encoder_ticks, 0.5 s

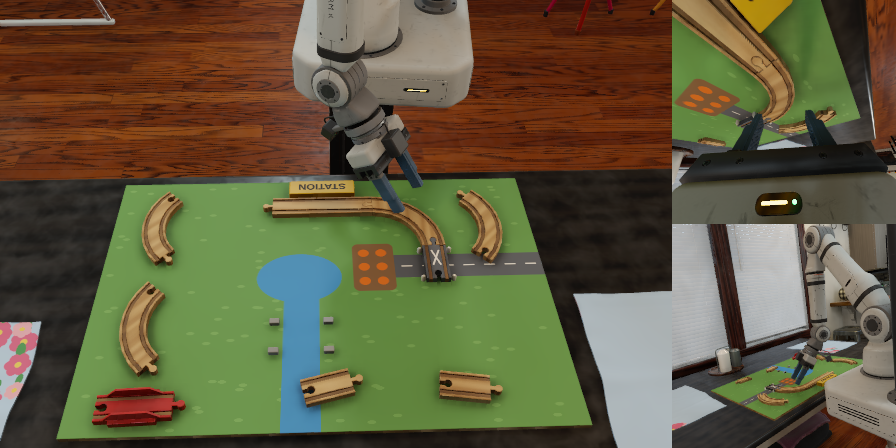R joints 4 34 144 -70 -35 4, 420 99 62, 26 53 -81, -90 44 0, 59. Torso joints 509. Camera 1204 45 828, -68 -6 -74, -8 100 0
2089,2430,3691,1247,1647,2088,59,509

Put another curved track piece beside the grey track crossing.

1879,2366,3693,1597,1812,2165,59,509
